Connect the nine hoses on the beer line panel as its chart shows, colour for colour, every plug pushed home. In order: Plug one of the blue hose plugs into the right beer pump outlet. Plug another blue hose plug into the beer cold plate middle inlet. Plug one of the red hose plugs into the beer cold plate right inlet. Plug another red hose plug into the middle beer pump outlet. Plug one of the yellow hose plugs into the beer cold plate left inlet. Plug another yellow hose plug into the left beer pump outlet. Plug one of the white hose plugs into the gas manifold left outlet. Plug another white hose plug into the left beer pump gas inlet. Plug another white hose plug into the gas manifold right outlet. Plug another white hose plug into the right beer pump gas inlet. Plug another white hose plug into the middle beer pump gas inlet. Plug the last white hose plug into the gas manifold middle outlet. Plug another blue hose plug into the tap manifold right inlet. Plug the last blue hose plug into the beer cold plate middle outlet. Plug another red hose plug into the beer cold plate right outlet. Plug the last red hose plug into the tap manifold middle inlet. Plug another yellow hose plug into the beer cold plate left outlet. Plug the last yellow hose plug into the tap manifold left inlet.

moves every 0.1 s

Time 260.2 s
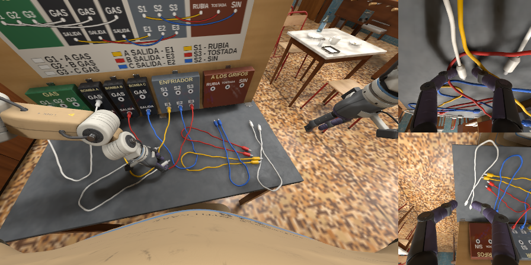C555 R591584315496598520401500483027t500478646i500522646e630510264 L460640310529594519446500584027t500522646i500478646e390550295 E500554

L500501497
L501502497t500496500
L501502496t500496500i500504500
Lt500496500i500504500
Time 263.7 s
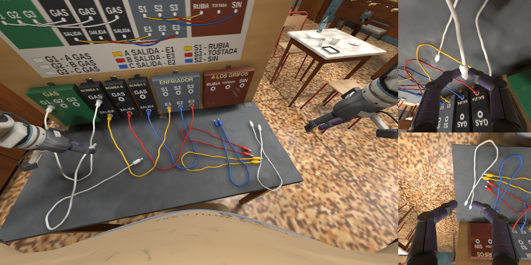C555 R591583315496598520401500483027t500478646i500522646e631510264 L397608310514594531407501537010t500513645i500487645e357537246 E500554

L458485516500486501500
L463485523499486501500
L469485530500486501500
L472486536500486501500e507487527
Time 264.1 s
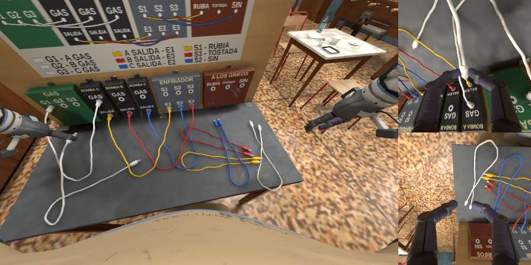C555 R591583315497598520401500483027t500478646i500522646e631510264 L381602320507594533402501518010t500513645i500487645e358536248 E500554

L476487539500487501500
L478487541501488501500
L481492542501489501500
L482496543500489501500
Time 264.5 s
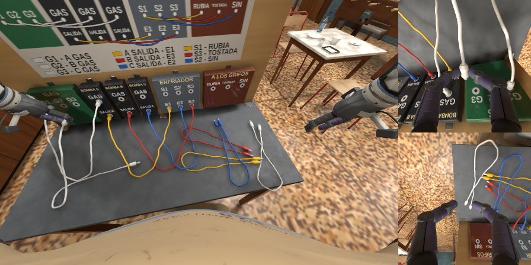C555 R591583315497598520401500483027t500478646i500522646e631510264 L370598337502594533400502500010t500513645i500487645e362530261 E500554

L487502537500491502500
L492505529501495502500
L496504519501497501500
L499503511501498501500
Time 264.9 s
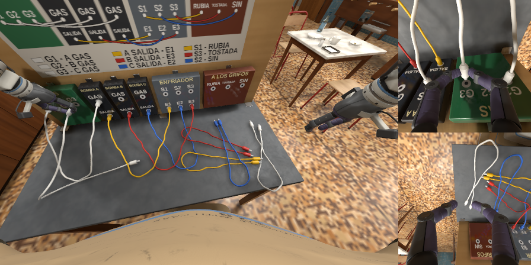C555 R591583315497598520401500483027t500478646i500522646e631510263 L366600349499595533400502491010t500513645i500487645e368529273 E500554

L500501505t500475487i500536477
Lt500481491i500529484
L501499500t500487494i500521490
Lt500488495i500519491
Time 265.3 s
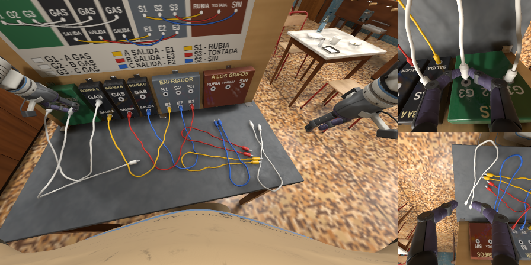C555 R591583315497598520401500483027t500478646i500522646e631510263 L365600351497594533400501490010t500514645i500487645e369529275 E500554

hold
hold
L500498504502499501500
L500499510503498501500
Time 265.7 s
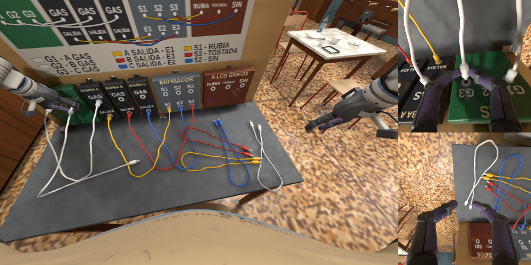C555 R591583315497598520401500483027t500478646i500522646e631510264 L365600352497594534401500490011t500515645i500487646e369529275 E500554

L501500510
L501500507
L500500503
L499499501
